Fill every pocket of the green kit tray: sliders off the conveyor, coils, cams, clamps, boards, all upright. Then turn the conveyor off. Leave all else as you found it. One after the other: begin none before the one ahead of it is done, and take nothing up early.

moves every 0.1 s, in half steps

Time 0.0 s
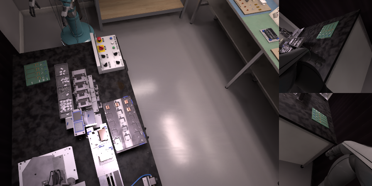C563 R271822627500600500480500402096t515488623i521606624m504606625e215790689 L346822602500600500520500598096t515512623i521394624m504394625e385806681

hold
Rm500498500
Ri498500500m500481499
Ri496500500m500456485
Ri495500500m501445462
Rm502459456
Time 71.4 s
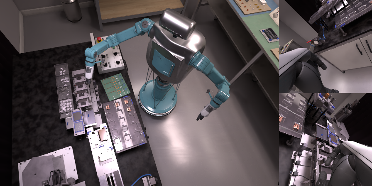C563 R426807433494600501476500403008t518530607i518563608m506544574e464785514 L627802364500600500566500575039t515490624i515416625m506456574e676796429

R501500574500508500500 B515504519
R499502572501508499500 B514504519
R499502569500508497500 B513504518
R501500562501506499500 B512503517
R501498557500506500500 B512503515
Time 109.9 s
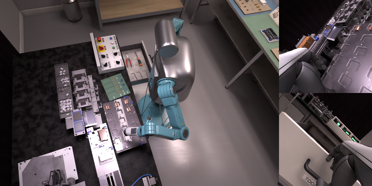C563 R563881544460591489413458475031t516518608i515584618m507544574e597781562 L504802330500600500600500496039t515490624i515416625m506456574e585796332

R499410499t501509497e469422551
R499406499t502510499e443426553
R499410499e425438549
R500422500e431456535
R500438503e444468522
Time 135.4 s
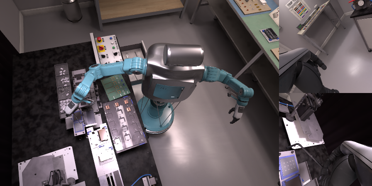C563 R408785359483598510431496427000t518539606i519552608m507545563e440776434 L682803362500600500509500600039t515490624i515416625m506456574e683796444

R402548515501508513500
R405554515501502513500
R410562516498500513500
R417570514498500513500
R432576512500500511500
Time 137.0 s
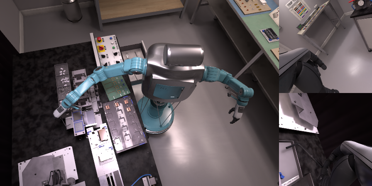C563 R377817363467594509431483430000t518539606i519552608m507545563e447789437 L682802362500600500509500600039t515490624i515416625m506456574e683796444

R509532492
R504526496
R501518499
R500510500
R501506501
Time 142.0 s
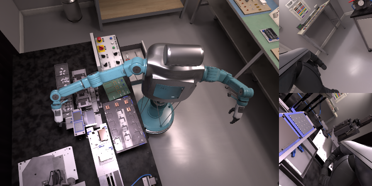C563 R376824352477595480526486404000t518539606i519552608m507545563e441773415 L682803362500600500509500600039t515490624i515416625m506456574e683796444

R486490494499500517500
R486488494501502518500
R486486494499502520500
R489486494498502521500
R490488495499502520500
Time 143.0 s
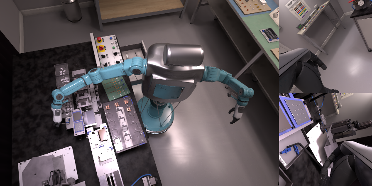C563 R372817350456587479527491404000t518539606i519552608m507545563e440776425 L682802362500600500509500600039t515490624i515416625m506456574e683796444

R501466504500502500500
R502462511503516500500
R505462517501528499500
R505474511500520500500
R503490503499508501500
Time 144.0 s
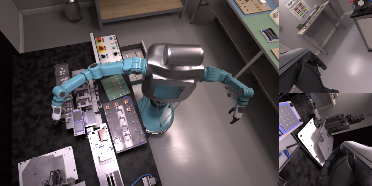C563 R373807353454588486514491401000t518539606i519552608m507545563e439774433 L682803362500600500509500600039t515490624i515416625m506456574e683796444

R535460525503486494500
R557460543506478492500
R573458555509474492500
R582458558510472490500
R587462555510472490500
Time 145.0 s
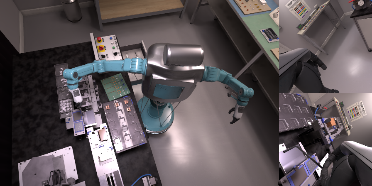C563 R414787376471594485551502414000t518539607i519552608m507545563e445781449 L682803362500600500509500600039t515490624i515416625m506456574e683796444

R607476506512490492500
R609482494512494492500
R610490479512498492500
R608494469512502492500
R606502458512504492500
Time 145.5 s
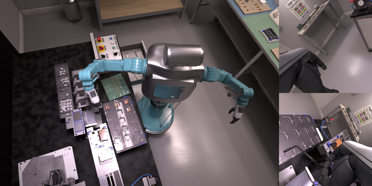C563 R443783374476597494554508416000t518539607i519552608m507545563e444779449 L682802362500600500509500600039t515490624i515416625m506456574e683796444

R602510448512508492500
R595522441512514492500
R590534438510518490500
R581548437510520490500
R574560439507522490500
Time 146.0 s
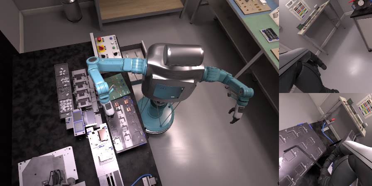C563 R468790359483598508543515411000t518539607i519552608m507545563e437762437 L682802362500600500509500600039t515490624i515416625m506456574e683796444

R561576445507526490500
R548588455507528490500
R532594467507526490500e501430434
R521590478505524490500e506458442
R510574488503522492500e506484456
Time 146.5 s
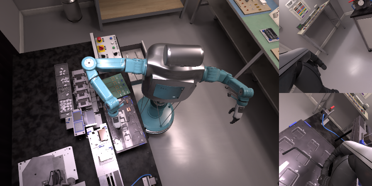C563 R479810349492598519525520405000t517539606i519552608m507545563e436740420 L682803362500600500509500600039t515490624i515416625m506456574e683796444

R503554494503516494500
R501530499500508497500
R500510500
hold
hold
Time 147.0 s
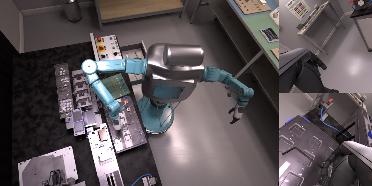C563 R480819349497598520516521404000t517539606i519552608m507545563e437740416 L682802362500600500509500600039t515490624i515416625m506456574e683796444

hold
B500500496
B500500490
B500500482
B499500475
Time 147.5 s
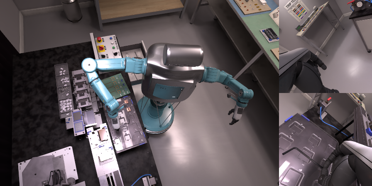C563 R478819351497598520514521403000t517539606i519552608m507545563e436740420 L679803359500600500512500599039t515490624i515416625m506456574e683796440

B499500468
B499500461
B499500455
B499500449
B499499444
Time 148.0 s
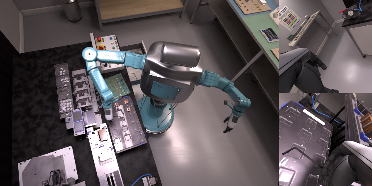C563 R465819368501598520498520402000t517539606i519552608m507545563e435740443 L665803344500600500527500596039t515490624i515416625m506456574e682796423

B499499438
B498500434
B498500430
B498500427
B498500423
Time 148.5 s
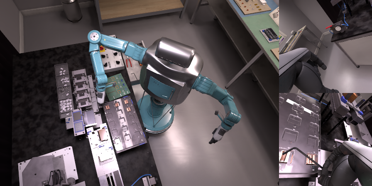C563 R450819399506598520473520406000t517539606i519552608m507545563e440740479 L637803324500600500551500586039t515490624i515416625m506456574e674796396

B498500421
B499500420
B499500419
B498499419
B498499419
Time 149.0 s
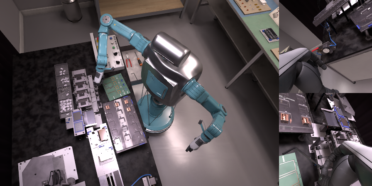C563 R444819440512598517445520419000t517539606i519552608m507545563e459740519 L598803310500600500575500566039t515490624i515416625m506456574e656796368

B498500420
B498500422
B498500424
B499500427
B499500431
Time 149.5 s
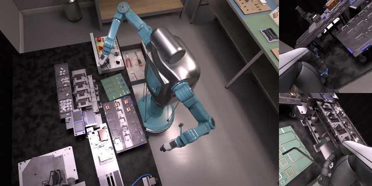C563 R450819479516598512423520439000t517539606i519552608m507545563e488740550 L559802309500600500591500540039t515490624i515416625m506456574e630796347

B498499435
B498499440
B499500445
B499500451
B499500457
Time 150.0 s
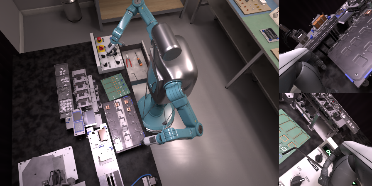C563 R461819505518598509412520456000t517539606i519552608m507545563e515740567 L532802316500600500598500520039t515490624i515416625m506456574e608796337

B499500463
B499500470
B500500477
Rt501507498i503488489 B500500484
B500500491
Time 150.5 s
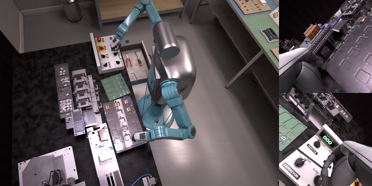C563 R470819518519598507408520468000t517539606i519552608m507545563e529740573 L517803322500600500600500508039t515490624i515416625m506456574e597796334

hold
hold
hold
hold
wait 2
R500498506500502500500
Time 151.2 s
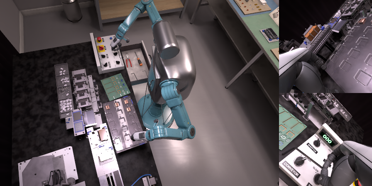C563 R470819519519598507407521468000t518539606i519552608m507545563e530740573 L516802322500600500600500508039t515490624i515416625m506456574e596796334

R499496517500504500500
R502494528500506500500
R503494535500508500500e536520510
R503494541500510500500e538526511
R506496541500510500500
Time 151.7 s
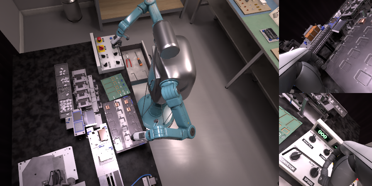C563 R470818526520598505406520474000t518539606i519552608m507545563e537745575 L516802322500600500600500508039t515490624i515416625m506456574e597796334

R510500537500510500500e544552508
R509502530500508500500e542570504 Le499504499
R509506513501506499500e534582498
R506510492500500500500e513576491
R502510476500496500500e493558487
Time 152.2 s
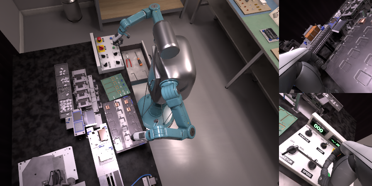C563 R473819531520598504404520480000t518539606i519552608m507545563e546762576 L516802322500600500600500507039t515490624i515416625m506456574e596796334

R497506470501494499500e485548487
R493502466500492500500e479548484
R491500464500490500500e478546482
R491500464500490500500e475540482
R491498467500490500500e476532484
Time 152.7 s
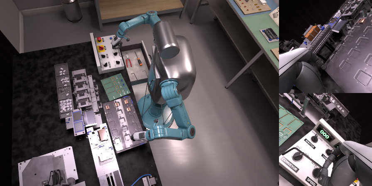C563 R471820524520598506406521473000t518539606i519552608m507545563e541775571 L516802322500600500600500507039t515490624i515416625m506456574e596796334

R492498474500492500500e483526488
R495496483500494500500
hold
hold
hold
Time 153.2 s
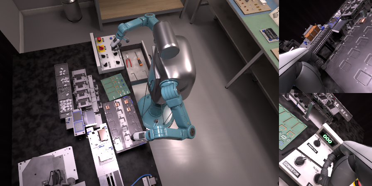C563 R470819519520598507408521468000t518539606i519552608m507545563e538778569 L516802322500600500600500507039t515490624i515416625m506456574e596796334

R501500499499494501500
R501500499499486501500
R504502499500476503500
R507502499500470503500
R508502500499464501500
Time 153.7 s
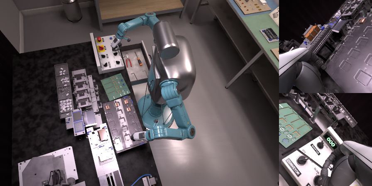C563 R471820518517598509413519454000t518539606i519552608m507545563e539776571 L516802322500600500600500507039t515490624i515416625m506456574e596796334

R507502499499462501500
R509502497499462501500
R509502497497460503500
R509502497496460501500
R507502499497462500500
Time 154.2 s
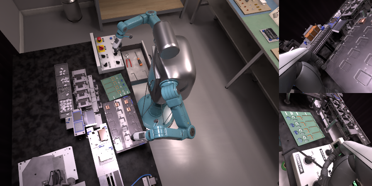C563 R473820518511599512435517425000t518539606i519552608m507545563e540773572 L516802322500600500600500507039t515490624i515416625m506456574e596796334

R507502499499462501500
R509502497499460501500
R511502498497460500500
R510502499497462500500
R509504497497462500500
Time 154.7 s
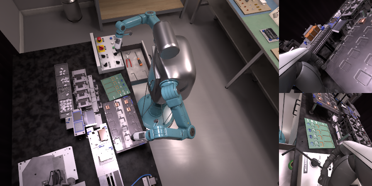C563 R475821518506599514463515408000t518539606i519552608m507545563e539774571 L516803322500600500600500507039t515490624i515416625m506456574e596796334

R509504497497460500500
R511502498497460500500
R511502498497462500500
R511504495497462500500
R510502496497462500500
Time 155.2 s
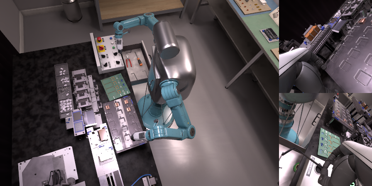C563 R478822517500599512502512401000t518539606i519552608m507545563e535778569 L516802322500600500600500507039t515490624i515416625m506456574e596796334

R513502496497462500500
R514504495497460500500
R514504495499460499500
R514504495497462497500
R516502493497462497500
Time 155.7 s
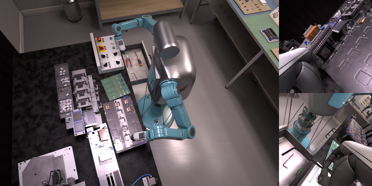C563 R481822516497600509534510406000t518539607i519552608m507545563e531781566 L516802322500600500600500507039t515490624i515416625m506456574e596796334

R516502491499462499500
R517504492499462499500
R517506492497460497500
R517504492497460497500e482500492
R519504491497462497500e480484499
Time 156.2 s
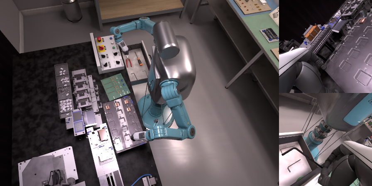C563 R486824513496600505568506427000t518539607i519552608m507545563e526783563 L516802322500600500600500507039t515490624i515416625m506456574e596796334

R520504489499462499500e480482499
R520504489499462499500e480488497
R522506488499462496500e477488496
R523506489499460496500e477484496
R524508488500460497500e477484496
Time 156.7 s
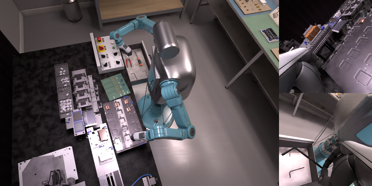C563 R491825510497600502588504452000t518539607i519552608m507545563e521779563 L516803322500600500600500508039t515490624i515416625m506456574e596796334

R527510488499462499500e480490494
R530512485497462497500e483494494
R533512485499462496500e482492492
R537516484500462497500e480494491
R543522484500460497500e486506488
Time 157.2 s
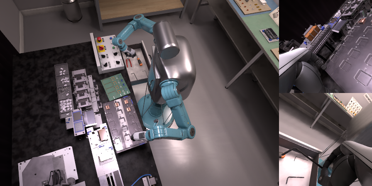C563 R500828506499600501600501490000t518539607i519552608m507545563e516776561 L516802322500600500600500507039t515490624i515416625m506456574e596796334

R553530483500460497500e488510487
R564538481500462497500e493516487
R576550478500468497500e502528487
R584562479499474499500
R581574481500478500500
